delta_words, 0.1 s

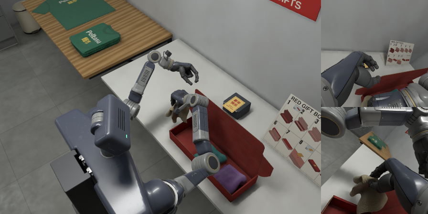R -7 1171 1064, -19 95 26, -55 -32 77, 6, tips 15 32 126, 24 52 126, 6 54 126, -11 43 56, -22 42 51. L 92 1050 1112, 46 57 -68, -82 -2 -58, 20, tips 15 -29 124, 24 -64 125, 6 -65 125, -10 -40 66, -21 -39 59. Base. Camera 1382, -5 74 67, 100 7 0

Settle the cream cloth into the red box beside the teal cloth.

R left 19 down 14 away 28 tipaway 3 tipleft 2 close 6t501521493i498491497m499492496r500500500l500500500 L right 0 open 1t500500500i501500500m500500500r500500499l500500500 B500500500
